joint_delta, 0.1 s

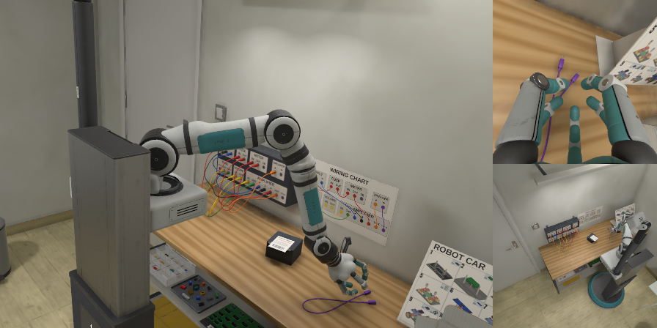R joints 40 69 92 -16 -28 115, 610 -414 854, 62 -35 -70, -66 -72 -23, 42, tips 0 -29 146, 28 -9 147, 17 23 146, -17 24 146, -28 -9 147. Torso joints 844. Base. Camera -544 -927 1688, 68 65 -34, 71 -70 9

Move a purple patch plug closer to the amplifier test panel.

R492521465542517486501t500500500i500500500m501501500r499501500l500500500 B500500500
